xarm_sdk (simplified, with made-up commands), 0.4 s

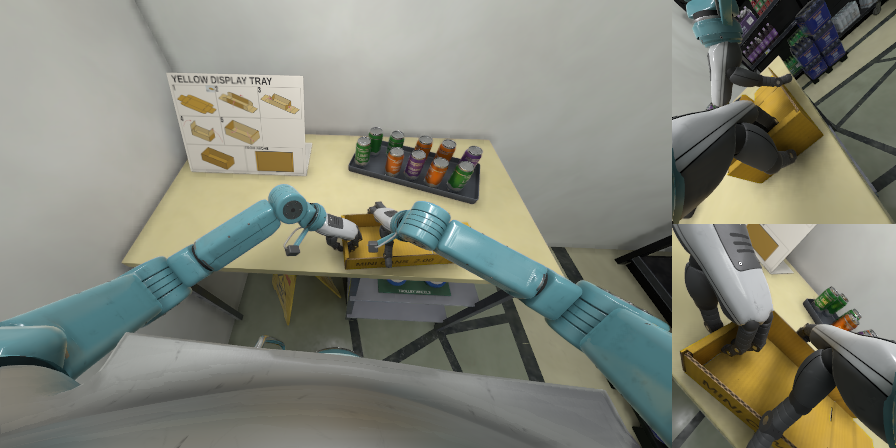R 437 -75 894, -6 4 -100, 97 25 -5, 96, tips 15 -37 105, 21 130 107, 4 130 109. L 410 14 875, 2 -9 -100, -18 98 -10, 4, tips 15 -39 122, 21 -57 124, 4 -59 123. Base. Camera 118 7 1418, 56 6 -83, 10 -99 0
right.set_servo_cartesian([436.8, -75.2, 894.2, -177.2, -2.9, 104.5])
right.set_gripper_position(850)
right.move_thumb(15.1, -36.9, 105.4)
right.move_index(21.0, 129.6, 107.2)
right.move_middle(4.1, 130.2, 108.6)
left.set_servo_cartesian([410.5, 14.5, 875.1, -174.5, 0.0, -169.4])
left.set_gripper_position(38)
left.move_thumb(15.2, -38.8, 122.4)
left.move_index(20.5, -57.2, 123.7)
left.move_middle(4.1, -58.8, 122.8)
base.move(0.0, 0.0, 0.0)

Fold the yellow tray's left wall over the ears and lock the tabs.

right.set_servo_cartesian([436.2, -74.2, 890.8, -177.6, -2.8, 104.4])
right.move_thumb(17.6, -34.2, 107.5)
right.move_index(21.9, 128.1, 108.9)
right.move_middle(4.0, 130.3, 108.7)
left.set_servo_cartesian([409.6, 17.3, 883.7, -159.2, 0.1, -169.4])
left.set_gripper_position(0)
left.move_thumb(18.3, -61.3, 112.4)
left.move_index(19.5, -41.2, 116.7)
left.move_middle(4.6, -51.8, 121.1)
base.move(0.0, -0.1, 0.0)
